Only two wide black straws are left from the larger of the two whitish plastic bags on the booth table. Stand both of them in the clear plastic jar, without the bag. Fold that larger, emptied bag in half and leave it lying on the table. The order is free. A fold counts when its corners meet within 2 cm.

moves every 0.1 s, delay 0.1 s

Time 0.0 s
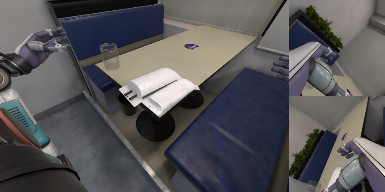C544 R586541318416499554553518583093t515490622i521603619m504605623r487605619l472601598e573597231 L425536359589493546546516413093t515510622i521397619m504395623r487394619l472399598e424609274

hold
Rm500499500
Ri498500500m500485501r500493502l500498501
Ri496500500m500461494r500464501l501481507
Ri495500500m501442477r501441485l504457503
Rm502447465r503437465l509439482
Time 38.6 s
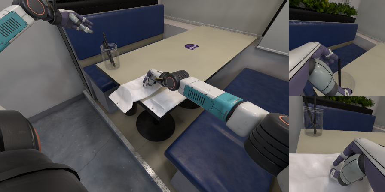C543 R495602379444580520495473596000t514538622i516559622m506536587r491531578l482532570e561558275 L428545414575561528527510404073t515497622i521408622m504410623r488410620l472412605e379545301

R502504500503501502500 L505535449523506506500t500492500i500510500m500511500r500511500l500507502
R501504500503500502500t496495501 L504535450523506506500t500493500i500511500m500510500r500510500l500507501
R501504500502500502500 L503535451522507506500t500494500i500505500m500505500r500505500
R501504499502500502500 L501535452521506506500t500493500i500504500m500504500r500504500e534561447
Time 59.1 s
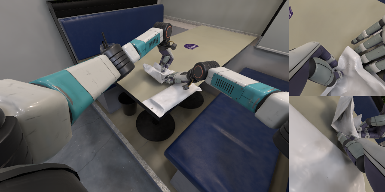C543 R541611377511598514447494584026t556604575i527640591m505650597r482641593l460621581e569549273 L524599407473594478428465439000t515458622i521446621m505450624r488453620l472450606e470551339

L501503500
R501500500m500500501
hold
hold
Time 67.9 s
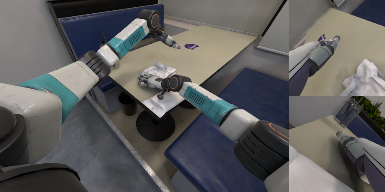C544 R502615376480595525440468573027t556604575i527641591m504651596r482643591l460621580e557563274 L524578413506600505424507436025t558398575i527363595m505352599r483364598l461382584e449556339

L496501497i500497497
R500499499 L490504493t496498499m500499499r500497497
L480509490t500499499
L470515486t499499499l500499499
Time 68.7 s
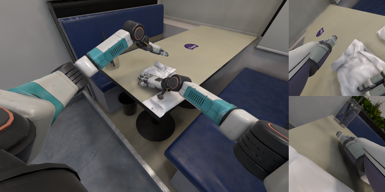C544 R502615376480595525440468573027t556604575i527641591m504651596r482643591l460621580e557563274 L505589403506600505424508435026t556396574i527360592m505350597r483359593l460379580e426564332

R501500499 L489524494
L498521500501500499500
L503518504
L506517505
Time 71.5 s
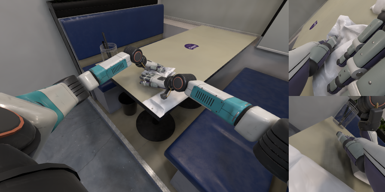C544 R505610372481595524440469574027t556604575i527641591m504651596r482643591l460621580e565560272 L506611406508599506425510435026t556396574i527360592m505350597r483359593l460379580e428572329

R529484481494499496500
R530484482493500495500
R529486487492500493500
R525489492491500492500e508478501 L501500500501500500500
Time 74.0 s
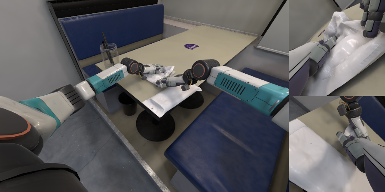C544 R528604361498600502437498578025t556604575i526639593m507648599r483638595l460621580e577548269 L508616408524595521428531438026t555396575i527360592m504350597r483359593l460379580e424578323

R511467519504508503500m498502498r500503497e501483503 Li499500500
R513473528504511503500i500501499m497502498e493487506 Lt499500500
R515486536504514503500e482495513
R516496539503515501500e473498516 Lt500500499
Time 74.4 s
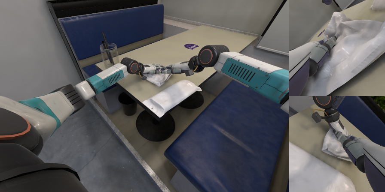C544 R533592371495600508448490585026t556604575i526640592m505650597r482641593l460621580e577541271 L508616408523595521428531438026t554396575i527360592m504350597r483359593l460379580e424578324

R514507531502513500500m500501499e473503515
R511512521501509500500e478506510 Lt501500499
R508518509501505500500e488509504
R506520500 Lt502500500
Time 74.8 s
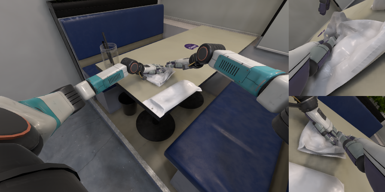C544 R538595383495599511463488592027t556604575i526640592m505650597r482642592l460621580e566542276 L508616408523595521428531438026t554396574i527360592m505350597r483359593l460379580e424578324

R505520496
R504518496
R503517496m500500499
R503516496
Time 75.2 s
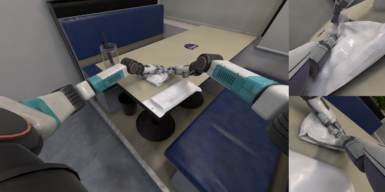C544 R540604382495599512464487592027t556604575i526640592m505651596r482642592l460621580e566547276 L508616408523595521428531438026t557396574i527360592m505350597r483359593l460379580e424578324

R503516496 Lt500500501i500501501
R502516497m500499501
R501512497i501499501m499498502
R501509498m499497503 Lt498500500i501500500
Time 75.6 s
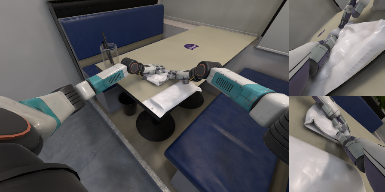C544 R542611381495599512464487592028t556604575i526642590m505652594r482642592l460621580e567552274 L508616408523595521428531438026t557397575i526360593m505350597r483359593l460379580e424578324

Ri501498503m499496505 Lt499500500
Ri501497504m499496504 Lt499499500
R500501499i501497504m499496504
Rm499496504
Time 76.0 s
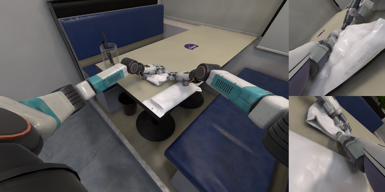C543 R542612381495599513464487592027t556604575i527641591m505650596r482642592l460621580e566552274 L508616408523595521428531438026t556397575i527360592m505350597r483359593l460379580e424578324

Lt498499499
Ri501497503m498497504 Lt495498500i499500500
R500497499m498497504 L500497500499500500500
R500493499i501497503 L499493500t494498500
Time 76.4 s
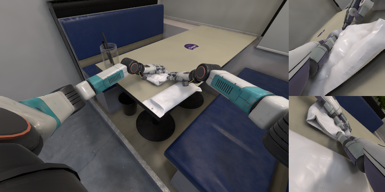C544 R542612380495599512464487592026t556604575i527640592m505649597r482642592l460621580e566552274 L508616408523595520428531438026t555396574i527360592m505350597r483359593l460379580e424578324

R501487499 L499486500499500501500t497499499
R500481498m500499501 L498479501499500502500t499500499
R501475496499502500500i499501499m500501500 L495475504497501503500t503501499
R502470494498503500500i499502498m501502498e516477497 L492473507496503504500
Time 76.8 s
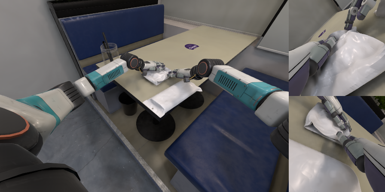C544 R542606380496599512464488593024t556604575i528638594m503647600r482642592l460621580e569550274 L508610408521596518427528438025t553395574i527360592m505350597r483359593l460379580e424576325

R502464492498504499500m501502497e517472496 L487469511496504506500
R502462490498506499500e517471494 L483468514495505507500t501500500
R502462489498506500500m501501498e515472494 L482466515494505507500
R501464490498505500500m500501498 L482467515494505508500
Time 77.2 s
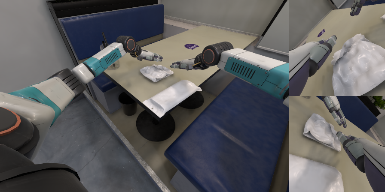C544 R543588375497600509472491596026t556604575i527640592m504650597r482642592l460621580e578535271 L500594414512599509420515442026t556396574i527360592m505350597r483359593l460379580e427564333

R500472492498504499500 L481467515495505508500
R500481495498503499500m500499500 L482469514495505507500
R500491498m500500501 L487476510496503505500
R500497499 L492484506498502504500
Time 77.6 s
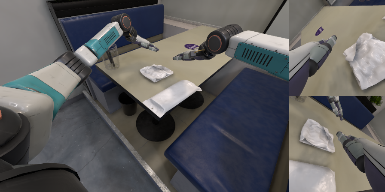C544 R543579373499600507477493597026t556604575i527640592m504650596r482642592l460621580e579530270 L493583419503600502415503447026t555396574i527360592m505350597r483359593l460379580e433556338

L496493503499501502500
L498497501
Rm500500499 L500499500500500500500
Rm500501499
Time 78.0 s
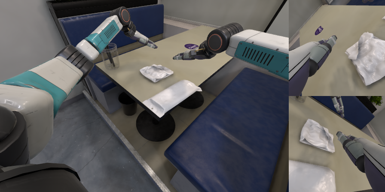C544 R543579373499600507477493597026t556604575i527640592m504650597r482642592l460621580e579529270 L491580420500600500415500448026t555396574i527360592m505350597r483359593l460379580e436552339

hold
R499500500 L500500498
R495504499501498501500 L500501494500498500500
R490510498501494501500 L501502488499496500500
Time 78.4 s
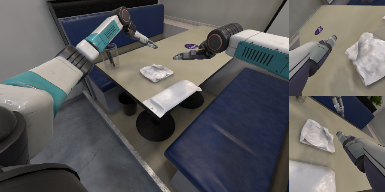C544 R543579373498600507476493597027t556604575i527640592m504651596r482642592l460621580e579529270 L492580420500600500415500447026t555396574i527360592m505350597r483359593l460379580e435552339

R483517497502490501500 L503504479499493499500
R477523496503487501500 L505506472498490499500
R474527495503485501500 L505507467498489499500
R474527495503484502500 L506507466498489499500
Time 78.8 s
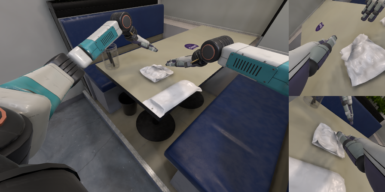C544 R533590372495599510458489590027t556604575i527640592m504651596r482642592l460621580e578538270 L493583408501600498423500436026t555396574i527360592m505350597r483359593l460379580e424557334

R474526495503484502500 L505507466498489499500
R476527497503486501500 L505509469498489499500e480502490
R481525499502489501500 L504512474498491499500
R487522499501493501500 L504514478498493499500
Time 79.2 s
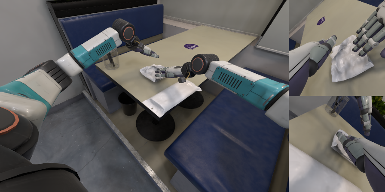C544 R523601371491599512440485579027t556604575i527640592m504651596r482642592l460621580e572549272 L496587395503600496434499425026t555396574i527360592m505350597r483359593l460379580e415559330

R493520499501497501500 L505515480498494499500
R496518500501499501500e495509500 L505516481498494499500
R497516500501499500500 L505515482499495499500
R498516499 L505514483499495499500
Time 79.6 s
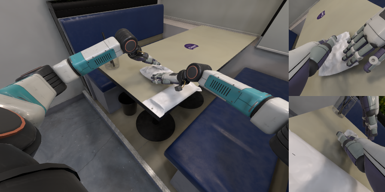C544 R521608371489599513438483577027t556604575i527640592m504651596r482642592l460621580e570553272 L497593387505600494441498420026t555396574i527360592m505350597r483359593l460379580e412561328

R498513499 L504511487499496499500
R499508500 L502508491
R500504500500500500500 L501503496500499500500
Rm501499501 L500501499
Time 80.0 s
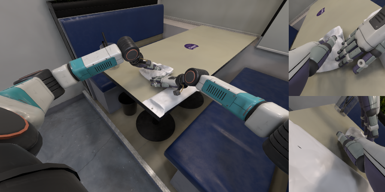C544 R520613371489598514438482576028t556604575i527641591m504652595r482642592l460621580e568556272 L499598382506600494444498417026t555396574i527360592m505350597r483359593l460379580e411563326

R500501499i499499502
Rm501498502
Rm501496504
Rr500499501
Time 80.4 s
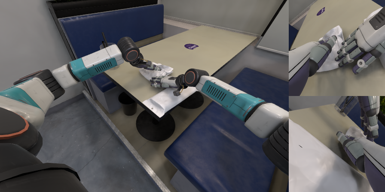C544 R520613371489598514438482576027t556604575i527641592m504651595r482642592l460621580e568557272 L499598382506600494445498417026t555396574i527360592m505350597r483359593l460379580e411564326

Ri499500500m501496504 L500501500
L501503501
Rm501497504 L502507502
Rm501496505 L503510504
L503510506
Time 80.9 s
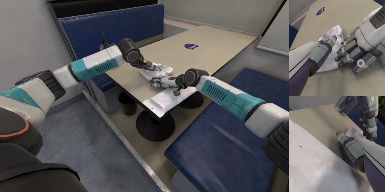C544 R520613371489598514438482576027t556604575i527640592m504650596r482642593l460621580e568557272 L499600383506600494445498417026t555396574i527360592m505350597r483359593l460379580e412565326

Ri499500499m501497504 L505507507
Ri499500499m501497504 L506503509
L506501510
Ri500499501 L506500511
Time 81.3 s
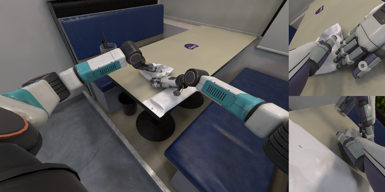C544 R520613371489598514438482576027t556604575i526641592m504650597r482641593l460621580e568557272 L502603387506600494445498417026t555396574i527360592m505350597r483359593l460379580e416567327

L505499511
L505498510
R500501500 L504496510
R501501500 L504494510
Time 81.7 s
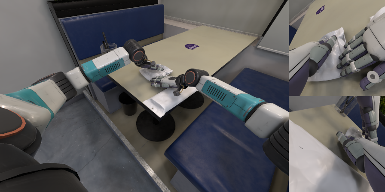C543 R520613371489598514438482576026t556604575i527640592m504650597r482641593l460621580e568557272 L504603391506600494445498417026t555396574i527360592m505351597r483359593l460379580e420568328

L504492509
L503492508
L501494506
R500501499 L500496504
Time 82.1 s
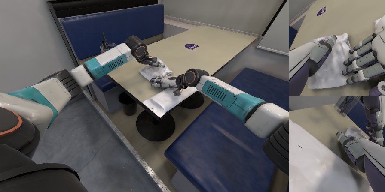C544 R520613371489598514438482576026t556604575i527640592m505650597r482641593l460621580e568557272 L506600395506600494445498417025t555396574i527360592m505351598r483359593l460379580e423567330

R499501499 L499498501
hold
R500501500
L500500500
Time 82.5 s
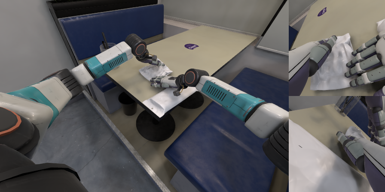C544 R520613371489598514438482576026t556604575i527640592m505650597r482641593l460621580e568557272 L505599396506600494445498417026t555396574i527360592m505351597r483359593l460379580e424566330

hold
hold
L500499500
L500500502500501500500
L500501504501502499500
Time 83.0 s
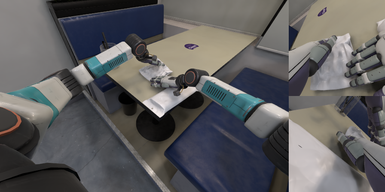C544 R520613371489598514438482576026t556604575i527640592m505650597r482641593l460621580e568557272 L505599396506600494444498417026t555396574i527360592m505351597r483359593l460379580e424566331

Rm500497503 L501503508501504499500
L501504511502505500500
L501505513503506500500
L500506512503506499500
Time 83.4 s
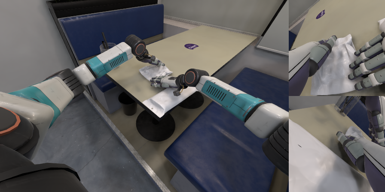C544 R520613371489598514438482576026t556604575i527640592m505650597r482641593l460621580e568557272 L506601400506600496439501420026t555396574i527360592m505351597r483359593l460379580e425567331

L500507511503506499500
R500501500m500498503 L500509510504505499500
R499501499 L498509509504505498500
L497510509504505498500m499500500
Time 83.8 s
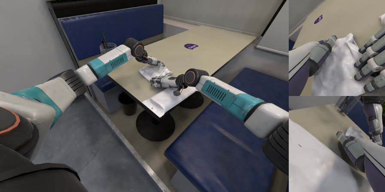C544 R520613371489598514438482576026t556604575i527640592m504650597r482642593l460621580e568557272 L506604405508600501433506426026t555396574i527360592m505350597r483359593l460379580e427567331

L498510508504504499500
L500510506504504499500
R501500499m501497504 L501509504504503498500
L500508503504502497500r499500500
